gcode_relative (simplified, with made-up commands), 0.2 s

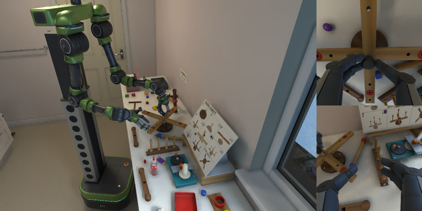R 469 -222 211, 75 16 -64, 21 -98 0, 49, tips 0 -34 146, 12 32 146, -12 32 146. L 556 37 139, 1 3 -100, 84 -54 -1, 20, tips 0 19 145, 12 -17 146, -12 -18 146. Base. Camera 665 -1276 996, -10 85 -51, 99 10 -2

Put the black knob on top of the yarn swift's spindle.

T1 G91 G1 X0.0 Y0.0 Z0.0 A0.0 B0.0 C0.0 S48.9
T2 G91 G1 X0.0 Y-0.9 Z0.1 A-0.1 B0.0 C0.1 S4.5
